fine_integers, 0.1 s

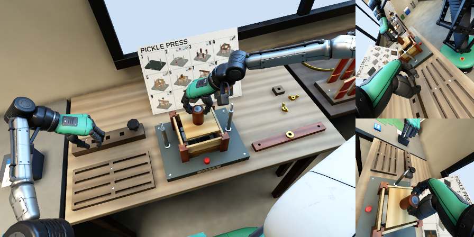R 511 62 206, 0 0 -100, 49 87 0, 33, tips 15 22 124, 24 70 126, 6 70 125, -10 43 56, -22 42 51. L 490 425 197, 0 0 -100, 2 100 0, 19, tips 15 -30 125, 24 -64 125, 7 -64 125, -9 -40 66, -22 -39 59. Base. Camera 70 182 796, 59 -6 -81, -24 -97 -10
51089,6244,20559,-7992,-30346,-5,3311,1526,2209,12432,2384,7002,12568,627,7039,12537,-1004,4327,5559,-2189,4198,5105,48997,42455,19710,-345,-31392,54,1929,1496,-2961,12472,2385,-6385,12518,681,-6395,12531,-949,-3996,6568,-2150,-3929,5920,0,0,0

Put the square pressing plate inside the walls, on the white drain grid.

51195,6407,20471,-7871,-30422,-120,1869,1622,3676,12130,2278,6209,12348,619,6356,12335,-1017,4357,5535,-2150,4196,5108,48960,42440,19696,-346,-31393,52,1910,1505,-2994,12398,2384,-6346,12513,679,-6401,12529,-948,-3996,6574,-2127,-3929,5902,-11,3,1
